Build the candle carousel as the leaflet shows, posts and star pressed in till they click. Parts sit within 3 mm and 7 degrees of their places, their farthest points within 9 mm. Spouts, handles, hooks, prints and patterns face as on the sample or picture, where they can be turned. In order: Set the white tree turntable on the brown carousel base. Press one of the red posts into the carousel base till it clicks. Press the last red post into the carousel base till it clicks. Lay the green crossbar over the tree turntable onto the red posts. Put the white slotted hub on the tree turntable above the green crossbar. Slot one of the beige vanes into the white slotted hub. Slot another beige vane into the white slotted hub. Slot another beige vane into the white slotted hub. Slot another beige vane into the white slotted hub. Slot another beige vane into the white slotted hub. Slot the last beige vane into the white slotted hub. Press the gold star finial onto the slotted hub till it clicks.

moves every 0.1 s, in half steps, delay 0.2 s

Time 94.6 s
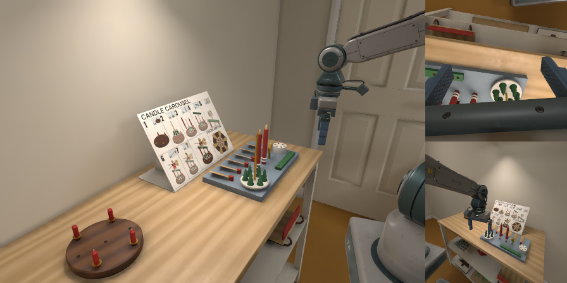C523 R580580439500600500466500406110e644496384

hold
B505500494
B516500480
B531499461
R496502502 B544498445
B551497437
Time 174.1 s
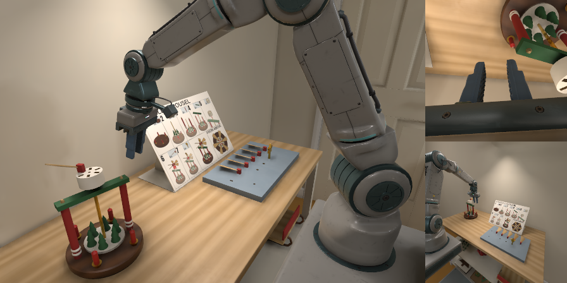C523 R450580412477597505465496406026e533486370

R594536580502510499500
R595536582503510501500
R594538580503510501500
R594538580502510499500
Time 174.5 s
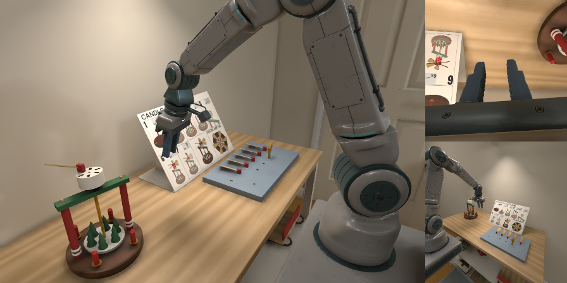C523 R469588429477597508458497409026e539484376

R594538580502510499500e506504531
R594538580502510499500
R594538580502510499500
R595538582503510501500
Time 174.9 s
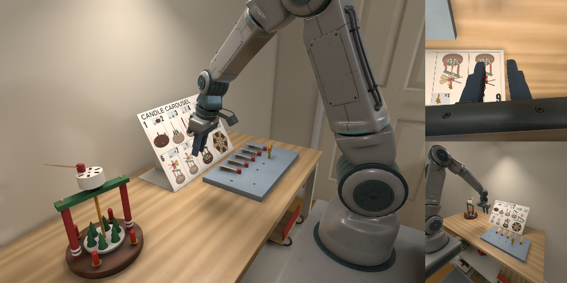C523 R489596445477597510452498412026e541484383

R594540580503508501500
R593544577502506499500
R586552574502508499500
R569568560
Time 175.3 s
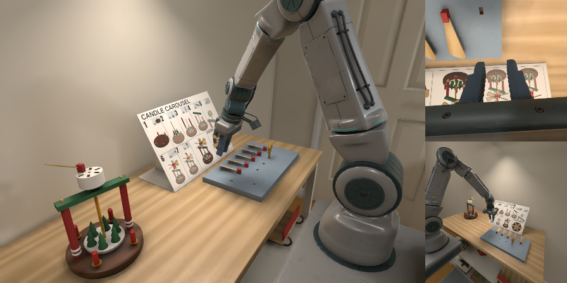C523 R506603460478597513447499415026e543486391

R548576542500504500500
R525562520500504500500e493528550
R508540507e492518527
R502518499
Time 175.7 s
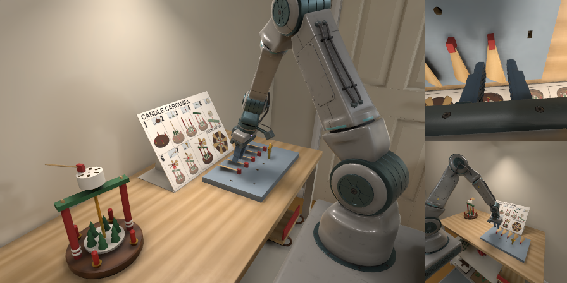C523 R519618472478597514444499417026e543494409

R500508500
hold
R499500498
hold
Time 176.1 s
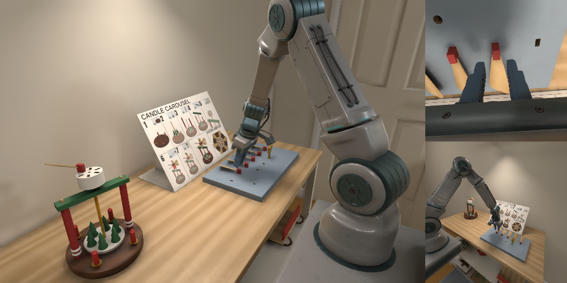C523 R520621472478597514443499418026e542495411

hold
hold
R500512500
R500522500
R500526500
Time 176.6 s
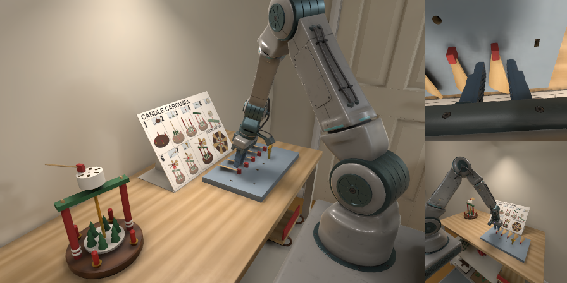C523 R520622471478597514443499418026e542495411

R500520500
hold
hold
hold
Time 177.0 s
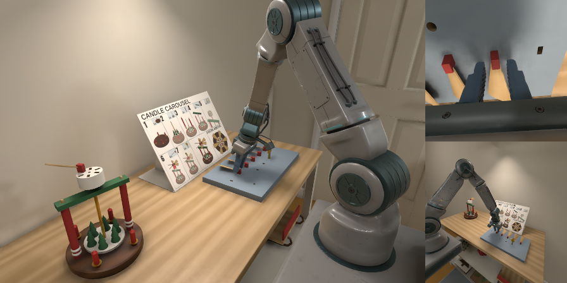C523 R519626471478597514443499418026e542497414

R500500500500500500474
hold
hold
hold
hold
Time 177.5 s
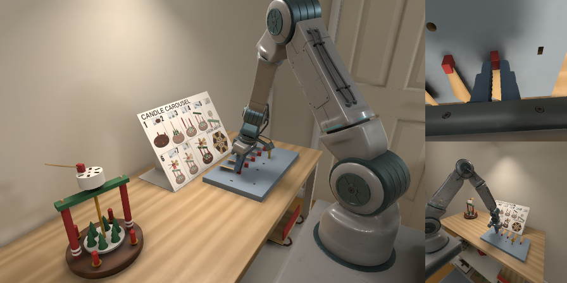C523 R520626471478597514443499418009e542497414

hold
R500486500
R497468499
R487448489502502499500
R470436475502506499500
R443436454500510500500
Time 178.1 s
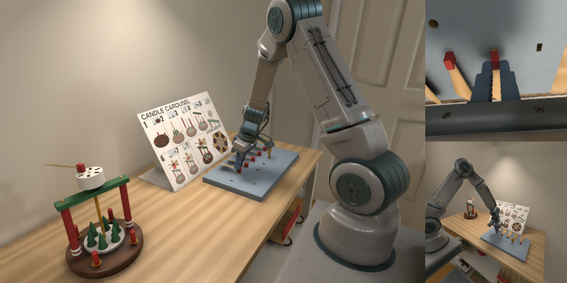C523 R519621471478597514443499418009e542494409

R420442434499514498500
R408448425499516498500
R406448424499518498500
R408450425499518498500
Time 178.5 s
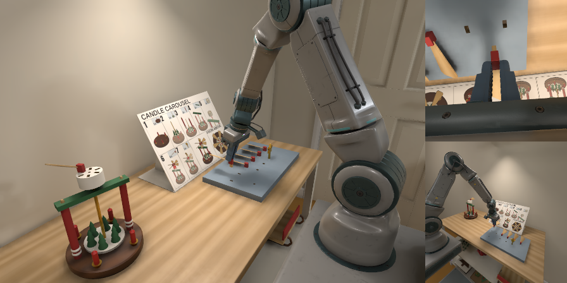C523 R506609461480597516437500422009e538488391

R406450424499520498500e476492419
R405450422498520501500e478498423
R405450422498522501500e479502429
R407452423499522498500
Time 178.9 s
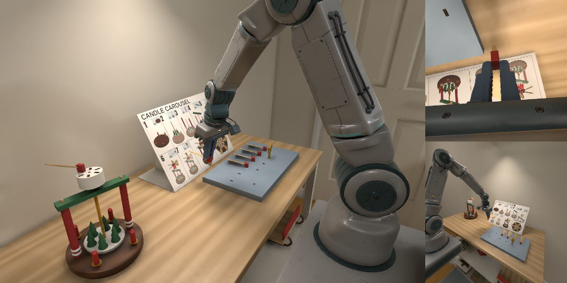C523 R487598445484597518427501432009e533486375

R407452423499522498500
R407452423497522499500
R407450423497522499500
R408450425499520498500
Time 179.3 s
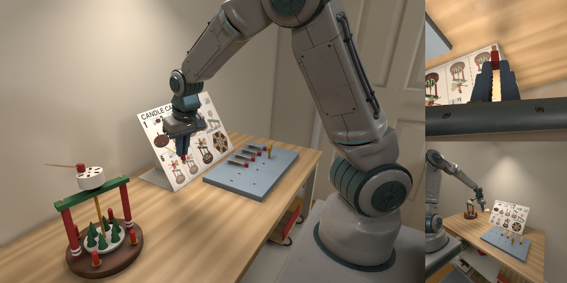C523 R468588429488597519417501444009e528488362

R407452423500520500500
R407452423498520501500
R407452423498518501500e455536463
R407452423497516499500e450542468
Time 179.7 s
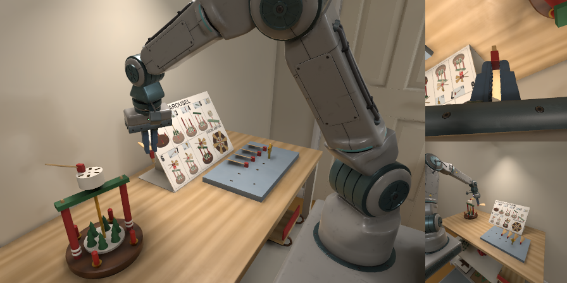C523 R449577413492598520410501457009e521493353

R410454424497514499500e448546476
R420462434498512501500
R435474449500508500500
R459492468
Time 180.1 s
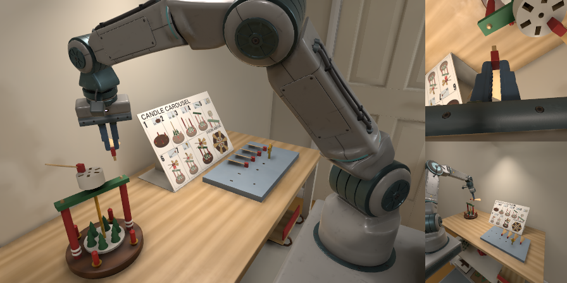C523 R430567397495598520405502468009e511502348

R481508486498502501500
R496510497
R500506500
R500502500
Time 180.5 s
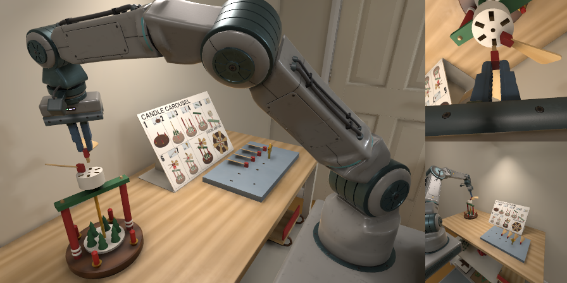C523 R422566391496598519404502471009e507506348

hold
hold
R501508502
R501516502498500501500
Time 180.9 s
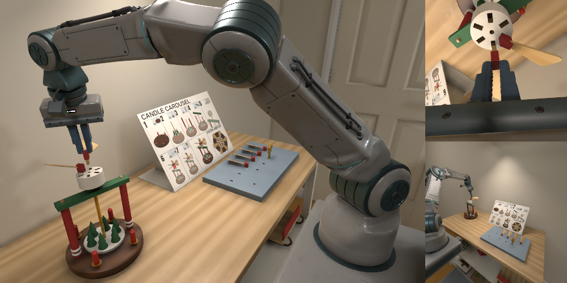C523 R422567391495598519404501471009e507506348

R503516501
R503510501
R502510499
R500510500
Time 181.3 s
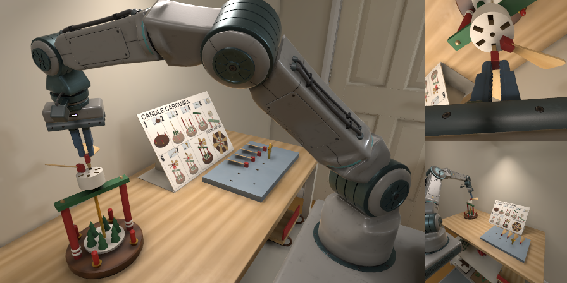C523 R423570391495598518404500471009e507506347

R502506499497500504500
R504504500496500505500
R506504499496500505500
R504504500496500505500
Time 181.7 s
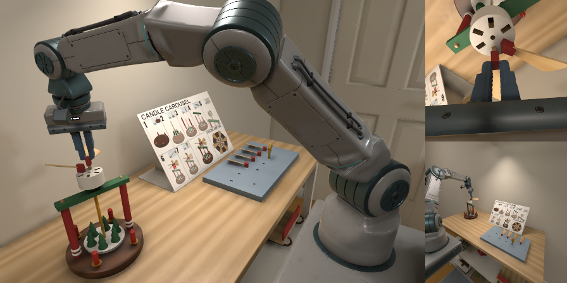C523 R423571391493598517404498471009e508505347

R503508501
R502514499
R502518499
R501520497
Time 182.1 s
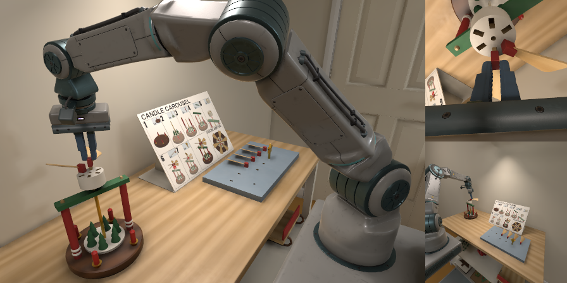C523 R424572391491598515404495471009e509504348

hold
hold
hold
R500504500
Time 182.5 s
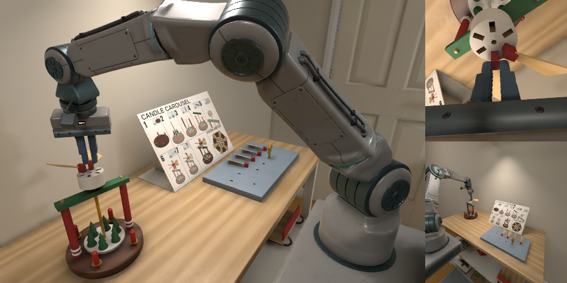C523 R424574391490598515404495471009e509504347

R500502500500500500510
R499500498500500500504
hold
hold
R501500502
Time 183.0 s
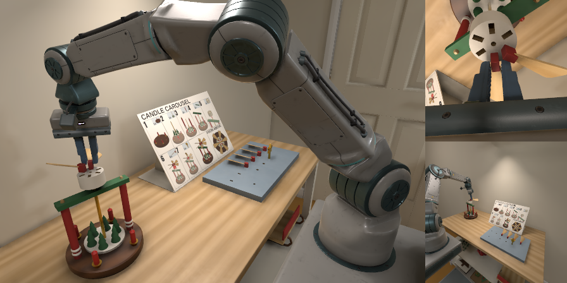C523 R424574390491598515404495471013e509504347

hold
hold
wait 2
R504482503
R509466509500498500513
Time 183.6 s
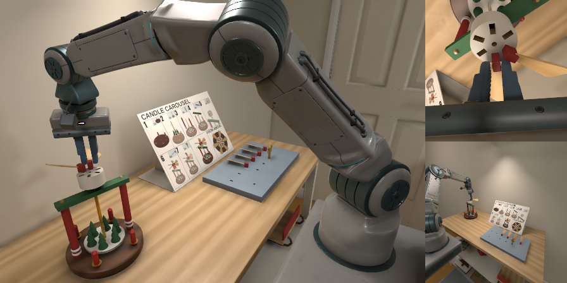C523 R424574391491598515404495471013e509504347

R531462527500494500500
R551476547502492499500
R573502567502490499500
R589528579502486499500e547460522
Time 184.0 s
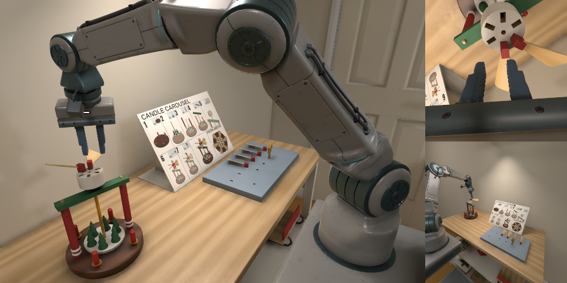C523 R429568396490598515405495468026e514499350

R595544585502484499500e544464526
R595548585502484499500e541470532
R595550585502482499500e537474539
R595548585504482500500
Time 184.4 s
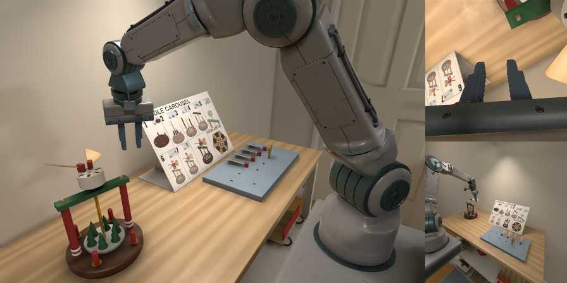C523 R448575413489598515409496458026e523491356

R595548585504482500500
R595548585504480500500
R595548585502480499500
R594548583502480499500
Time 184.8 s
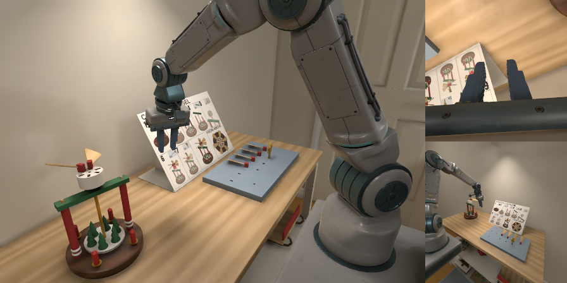C523 R468586430486598516416497445026e530487365

R594550583503480501500
R594550583504478500500
R595548585504480500500e509506566
R595548585503480501500e510512572
